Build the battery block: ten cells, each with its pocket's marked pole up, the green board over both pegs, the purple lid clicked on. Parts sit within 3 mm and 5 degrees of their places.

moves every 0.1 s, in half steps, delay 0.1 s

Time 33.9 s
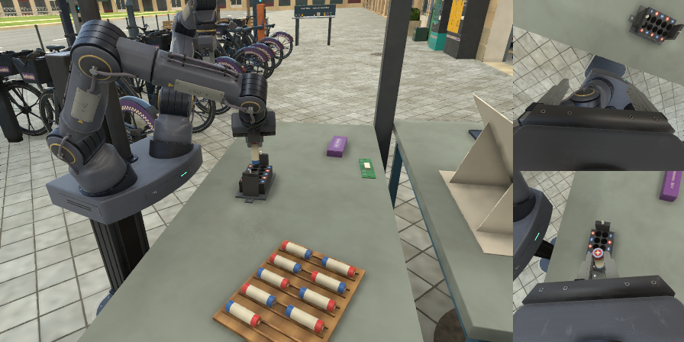C527 R494589479501575566600499499020e422516425 L457552543500600499501499400110e425516612

R498542615528522498500
R498558579518512498500
R498560535510506498500
R498538509504502499500
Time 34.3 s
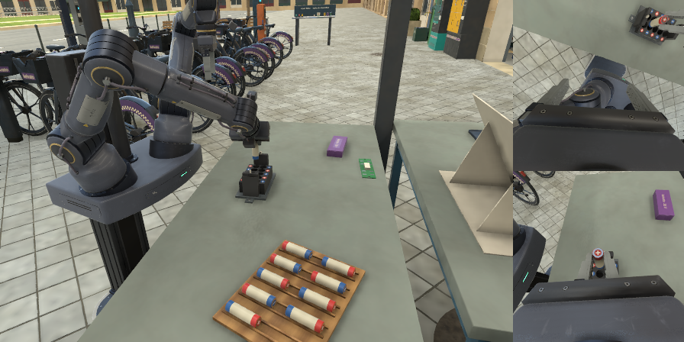C527 R494598499510562578599500487020e426521424 L457552544500600499501499400110e425516612

hold
L496498501
hold
hold
hold
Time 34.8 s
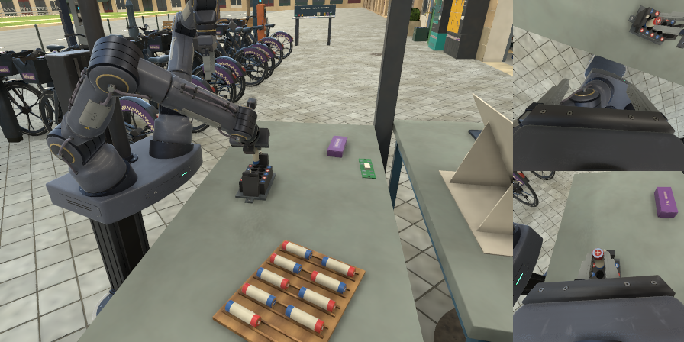C527 R493601500511562578599500486020e428524423 L457552544500600499501499400110e425516612

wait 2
R498500502
R499500504
R499502504
R498504502
R498508500
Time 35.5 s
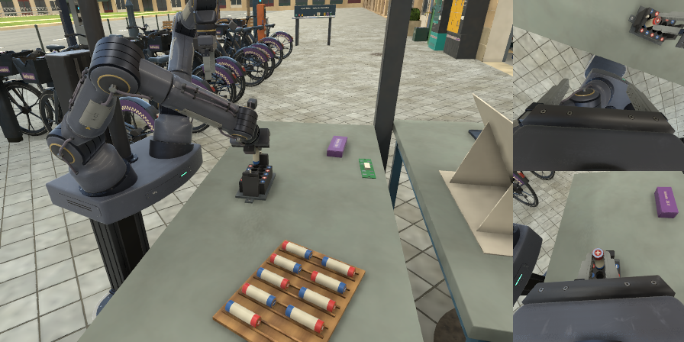C527 R494602501511562578599500486020e429524424 L457552544500600499501499400110e425516612

R498510500
R496510501
R496510499
R498508498
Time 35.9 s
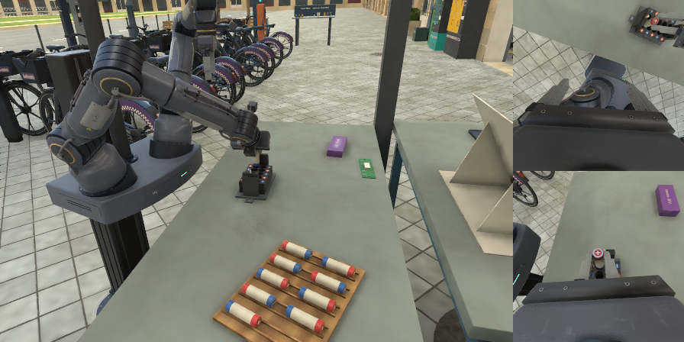C527 R494604501511562578599500486020e430525423 L457552544500600499501499400110e425516612

R498508498
R498510500
R498510500
R498510498
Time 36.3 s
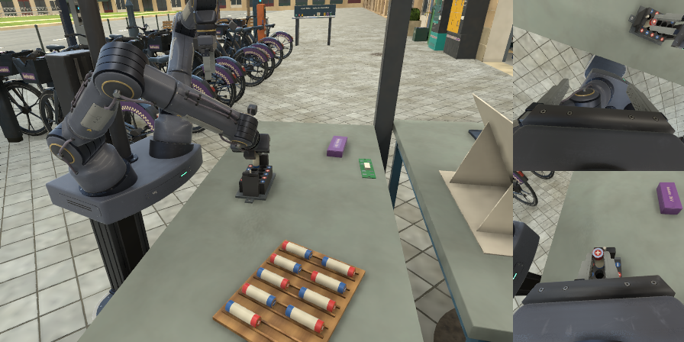C527 R494606501511562578599500486020e431526423 L457552544500600499501499400110e425516612

R498510498
R498510498
R498510500
R498510500
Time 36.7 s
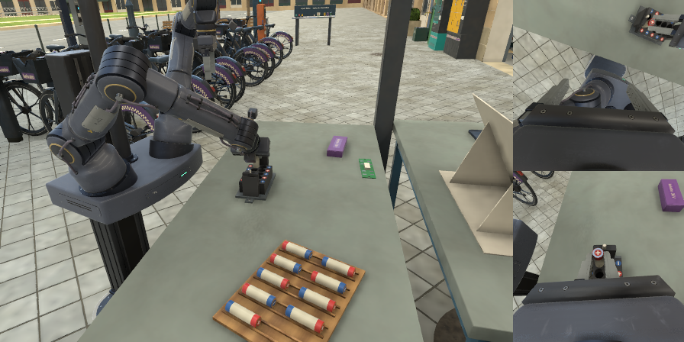C527 R494609501511562578599500486020e432528423 L457552544500600499501499400110e425516612

R498508500
R498508498
R498510498
R498508498500500500510
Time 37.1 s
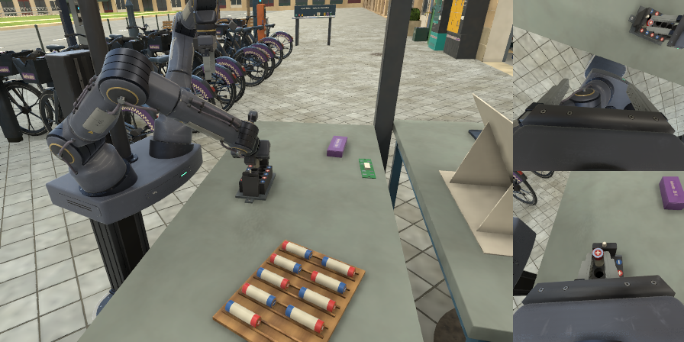C527 R494611501511562578599500486020e432529422 L457552544500600499501499400110e425516612

R498502500500500500505
hold
hold
hold
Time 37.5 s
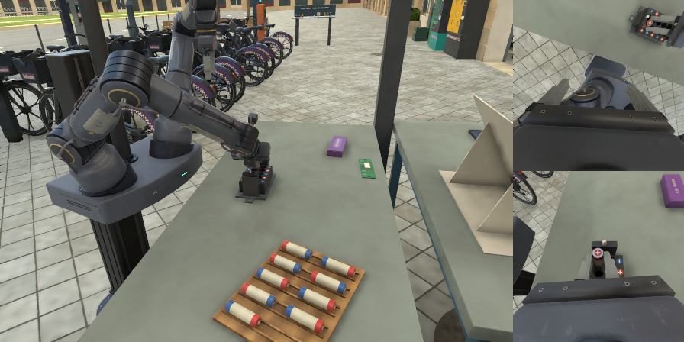C527 R494612501511562578599500486020e433530422 L457552544500600499501499400110e425516612

hold
hold
hold
hold
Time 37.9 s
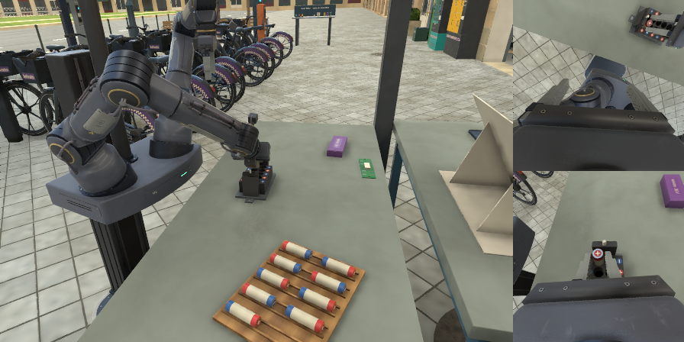C527 R494612501511562578599500486025e433530422 L457552544500600499501499400110e425516612

hold
R497474488498500500500
R500450471496498501500
R503448432484488502500
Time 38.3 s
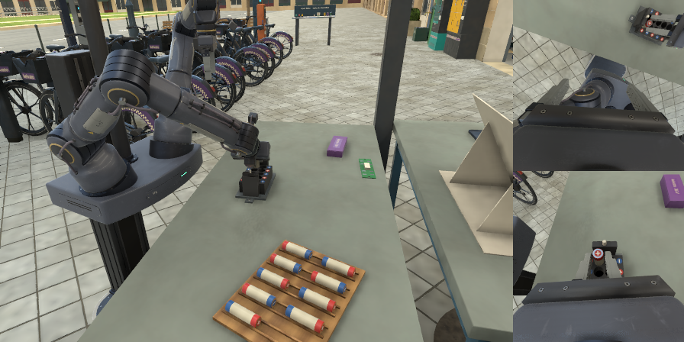C527 R494610500511562578599500486025e432529422 L457552544500600499501499400110e425516612

R506460392472478502503e478470509
R507476369461472501500
R505490359453468501506
R507496359450466497500
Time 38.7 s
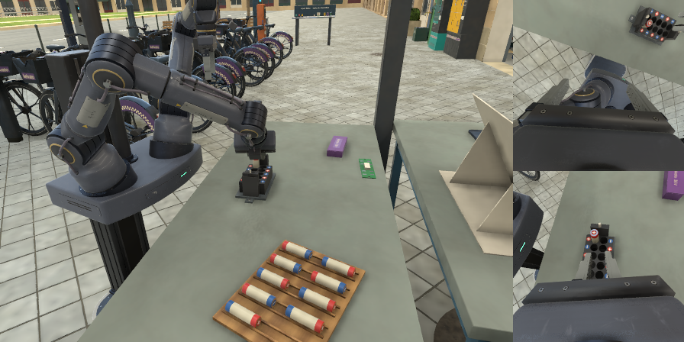C527 R495602480501575566600499500025e427522424 L457552544500600499501499400110e425516612

R509500352449464493508
R511504352451464491500
R511508354450464489500
R513510353451464485500
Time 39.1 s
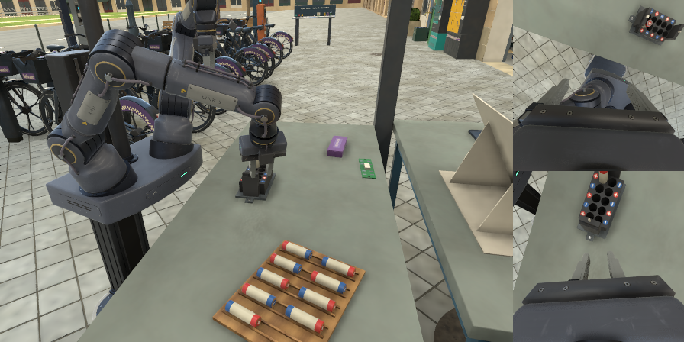C527 R498602450492594534597499525033e428521427 L457552544500600499501499400110e425516612

R514510355453466482505
R517512350454466478500
R518512356455464475500
R520514354457464473500e477498470
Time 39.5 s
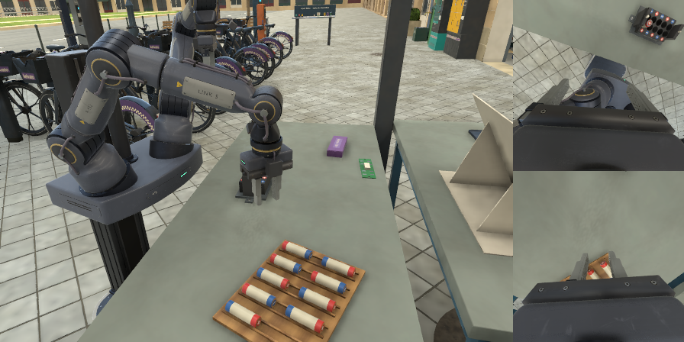C527 R502604419501600500588499548038e427520427 L457552544500600499501499400110e425516612

R521518358458464471500
R521522362462466468500
R522524364463466465503
R521532370468468466500
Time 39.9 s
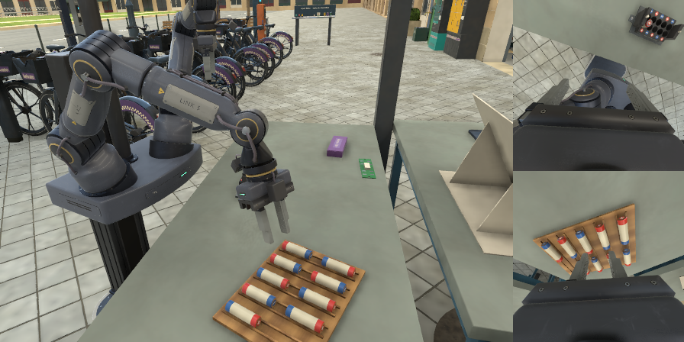C527 R507608389525593474572500569038e422521420 L457552543500600499501499400110e425516612

R520540381474472469500
R513550405483480479500
R508548445493490489500
R504532474497496495500
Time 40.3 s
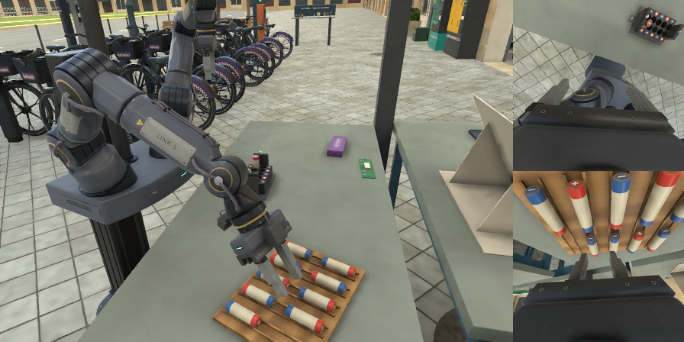C527 R511616364548580466558500582041e420528409 L457552543500600499501499400110e425516612

hold
hold
hold
hold
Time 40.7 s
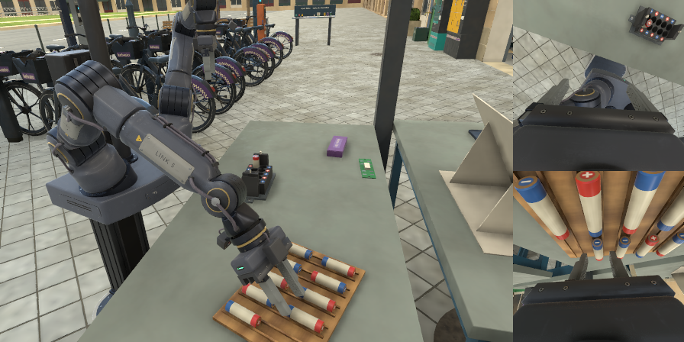C527 R512620361551579465556500583041e421532407 L457552543500600499501499400110e425516612

R498518500500500500492
R497536503500500500460
R497530503
hold
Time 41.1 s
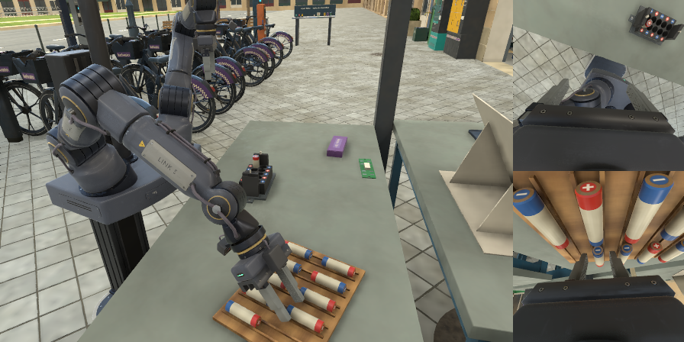C527 R512625361551579465556500583040e422534407 L457552543500600500501500400110e425516612

hold
hold
hold
R498492500
R499468504
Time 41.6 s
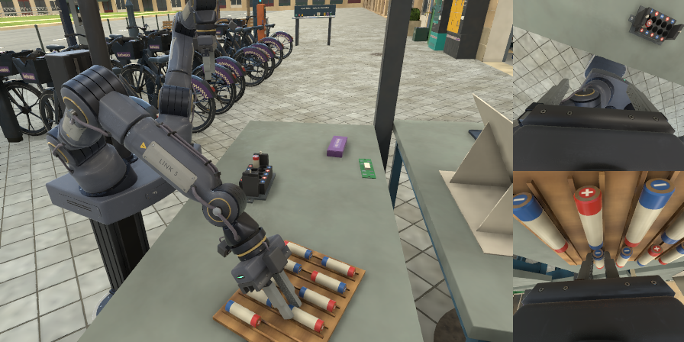C527 R512625361551579465556500583020e423534407 L457552543500600500501500400110e425516612

R497440513502502502500
R494424545509506510500
R491420578515508521500
R489430605521512528500e502464536
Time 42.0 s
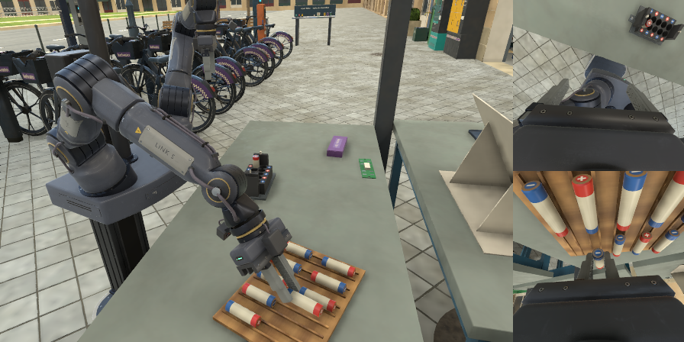C527 R511615365547581467558500582020e420528409 L457552543500600500501500400110e425516612

R487442620528516534500
R486458624531516536500
R485462631533516536500
R486468635532516534500
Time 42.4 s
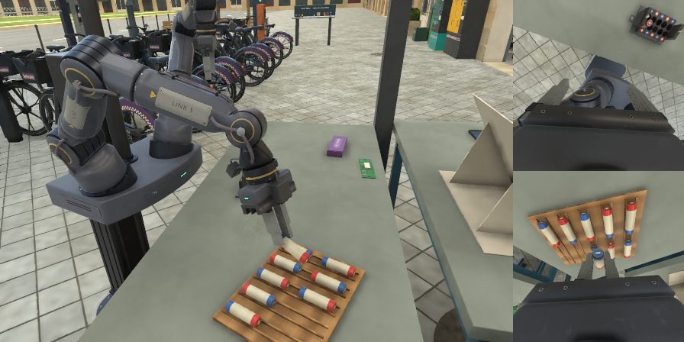C527 R509603389524595479566500575020e422522417 L457552543500600500501500400110e425516612

R484472637534516533500
R484476637534516533500
R485478641536516531500
R487482640535516529500
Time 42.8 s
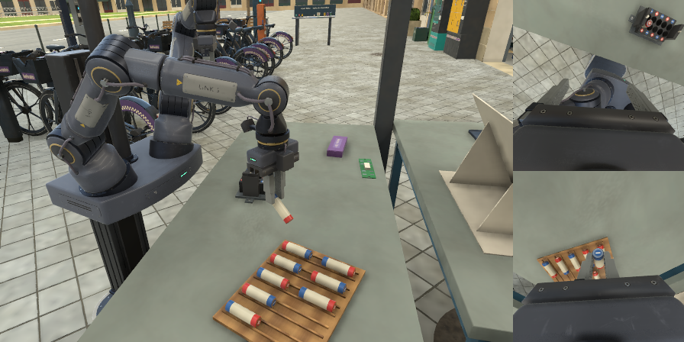C527 R506597413502600498573500568020e429523425 L457552544500600500501500400110e425516612

R487484639537516528500
R487486640539516528500
R489488638539516528500
R489490640541516526500
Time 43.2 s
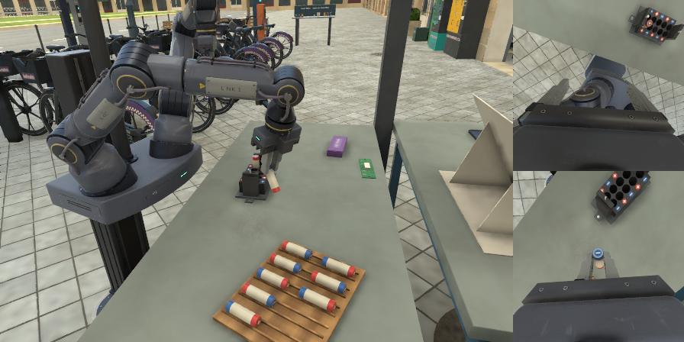C527 R503593446480594528582500558020e436528431 L457552544500600499501499400110e425516612

R489494640540518524500
R491498638542518521500e521530501
R492506633539516520500e522536499
R493520623532512515500e522534507
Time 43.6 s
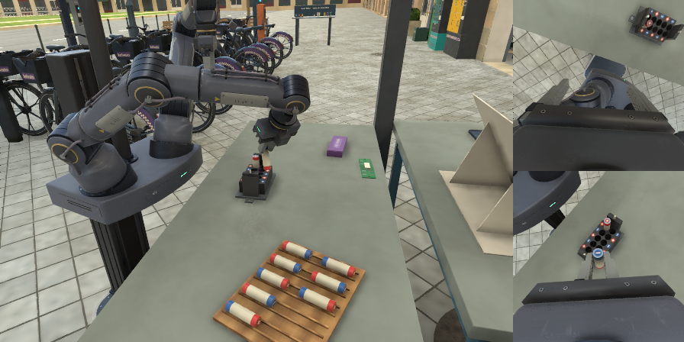C527 R501592476470577556588500547020e442534434 L457552544500600499501499400110e425516612

R495532610525510511500
R495542575515506505500
R497546531
R498532509502502500500
